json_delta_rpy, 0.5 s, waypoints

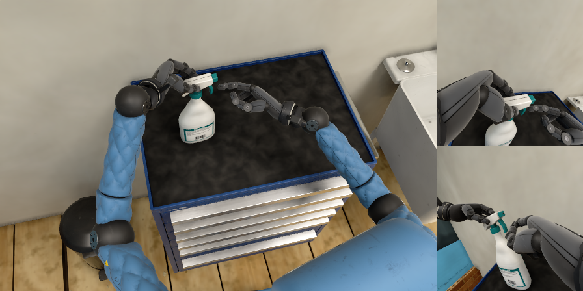R 606 30 1142, 1 93 -37, 94 12 32, 0, tips 35 77 94, 30 110 121, 6 40 65, -13 38 60. L 656 117 1218, 5 -74 -67, -100 -7 0, 17, tips 17 -29 124, 25 -62 125, 6 -63 124, -14 -63 121. Camera 35 214 2018, 47 -13 -87, -23 -97 2

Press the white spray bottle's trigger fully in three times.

{"right": {"position": {"x": -6.6, "y": 33.2, "z": -1.5}, "thumb": {"thumb_x": 0.2, "thumb_y": 0.7, "thumb_z": 0.5}, "index": {"index_x": 0.0, "index_y": -0.1, "index_z": 0.0}, "middle": {"middle_x": 0.0, "middle_y": -0.4, "middle_z": -0.3}, "ring": {"ring_x": -0.1, "ring_y": 0.0, "ring_z": 0.1}}, "left": {"position": {"x": -2.0, "y": -5.5, "z": -6.9}, "rotation": {"roll": 0.0, "pitch": 0.1, "yaw": 0.0}, "grip": 0.02, "thumb": {"thumb_x": 6.0, "thumb_y": -41.8, "thumb_z": -21.0}, "index": {"index_x": -2.0, "index_y": 25.0, "index_z": -11.0}, "middle": {"middle_x": 0.0, "middle_y": 12.9, "middle_z": -5.3}, "ring": {"ring_x": 0.5, "ring_y": 6.2, "ring_z": -2.0}}}
